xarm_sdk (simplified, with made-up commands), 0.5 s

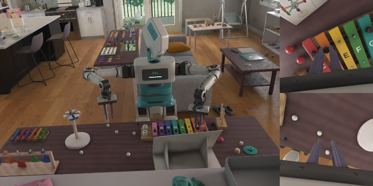R 440 -350 889, 0 0 -100, 19 -98 0, 29. L 541 267 829, 0 0 -100, -36 -93 0, 17. Base. Camera 1961 -49 1830, -89 -4 -45, -1 100 -7
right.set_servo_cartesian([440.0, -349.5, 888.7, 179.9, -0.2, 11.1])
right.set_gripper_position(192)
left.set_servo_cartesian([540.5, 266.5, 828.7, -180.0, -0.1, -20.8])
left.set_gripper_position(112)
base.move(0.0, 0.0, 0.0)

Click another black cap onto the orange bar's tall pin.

right.set_servo_cartesian([440.1, -349.5, 888.7, 179.9, -0.1, 11.2])
left.set_servo_cartesian([540.5, 266.5, 801.4, -180.0, -0.1, -20.8])
left.set_gripper_position(8)
